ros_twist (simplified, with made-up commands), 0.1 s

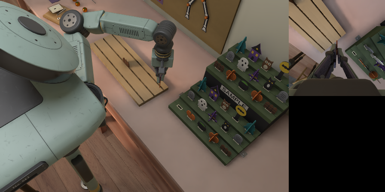R 580 -6 941, 0 0 -100, 69 -72 0, 2. Base. Camera 73 -475 1800, 37 42 -83, 75 -66 1

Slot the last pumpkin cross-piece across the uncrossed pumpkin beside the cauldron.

twist: {linear: {x: 0.010, y: -0.182, z: 0.011}, angular: {x: -0.03, y: 0.00, z: -0.67}}
gripper: {position: 0.000}
cmd_vel: {linear: {x: 0.000, y: 0.000}, angular: {z: 0.00}}
